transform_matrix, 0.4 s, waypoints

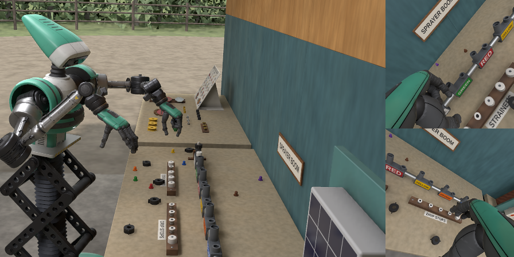R 449 -393 1122, 0 0 -100, 100 0 0, 96, tips 15 -12 123, 21 106 124, 4 106 125, -13 107 122, -28 104 102. L 532 58 1049, 0 0 -100, -99 12 0, 21, tips 15 -22 124, 15 -72 125, 6 -43 74, -10 -40 67, -21 -40 59. Base. Camera 962 -1809 1632, -17 94 -28, 98 19 4
right matrix: -0.001 1.000 -0.001 0.449 1.000 0.001 0.000 -0.393 0.000 -0.001 -1.000 1.122; gripper: 0.096; thumb: 0.015 -0.012 0.123; index: 0.021 0.106 0.124; middle: 0.004 0.106 0.125; ring: -0.013 0.107 0.122; little: -0.028 0.104 0.102
left matrix: -0.115 -0.993 0.004 0.532 -0.993 0.115 0.002 0.058 -0.002 -0.004 -1.000 1.049; gripper: 0.021; thumb: 0.015 -0.022 0.124; index: 0.015 -0.072 0.125; middle: 0.006 -0.043 0.074; ring: -0.010 -0.040 0.067; little: -0.021 -0.040 0.059
base: 0.000 0.000 0.000

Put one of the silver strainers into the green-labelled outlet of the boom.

right matrix: -0.001 1.000 -0.001 0.449 1.000 0.001 0.000 -0.393 0.000 -0.001 -1.000 1.123
left matrix: -0.120 -0.993 0.005 0.530 -0.993 0.120 0.001 0.062 -0.002 -0.005 -1.000 0.952; gripper: 0.015; thumb: 0.015 -0.024 0.124; index: 0.015 -0.069 0.125; little: -0.021 -0.039 0.059
